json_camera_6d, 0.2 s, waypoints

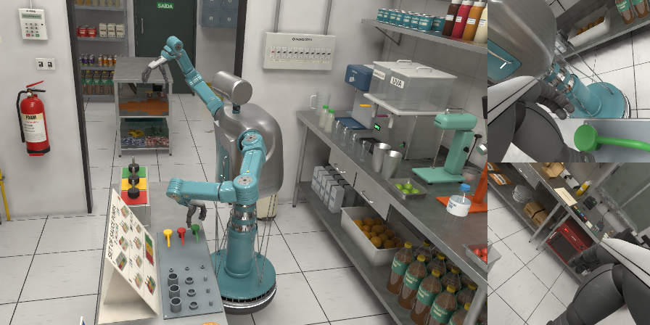R -471 -433 2148, -7 90 42, -94 8 -34, 96, tips 15 -12 123, 21 106 124, 4 106 125. L -207 252 1729, -8 90 43, -58 31 -75, 62, tips 15 -8 125, 23 -85 126, 6 -85 125. Base. Camera 1039, 8 -90 -42
{"right": {"position": [-0.471, -0.433, 2.148], "rotation": [0.342, 0.422, -0.839, -0.937, 0.083, -0.340], "gripper": 0.096, "thumb": [0.015, -0.012, 0.123], "index": [0.021, 0.106, 0.124], "middle": [0.004, 0.106, 0.125]}, "left": {"position": [-0.207, 0.252, 1.729], "rotation": [0.808, 0.305, -0.504, -0.584, 0.306, -0.752], "gripper": 0.062, "thumb": [0.015, -0.008, 0.125], "index": [0.023, -0.085, 0.126], "middle": [0.006, -0.085, 0.125]}, "base": [0.000, 0.000, 0.000]}

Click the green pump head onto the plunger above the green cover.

{"right": {"position": [-0.471, -0.433, 2.148], "rotation": [0.342, 0.423, -0.839, -0.937, 0.083, -0.340], "gripper": 0.096, "thumb": [0.015, -0.012, 0.123], "index": [0.021, 0.106, 0.124], "middle": [0.004, 0.106, 0.125]}, "left": {"position": [-0.211, 0.261, 1.736], "rotation": [0.808, 0.305, -0.503, -0.584, 0.306, -0.752], "gripper": 0.053, "thumb": [0.015, -0.013, 0.125], "index": [0.023, -0.081, 0.126], "middle": [0.007, -0.080, 0.125]}, "base": [0.000, 0.000, 0.000]}
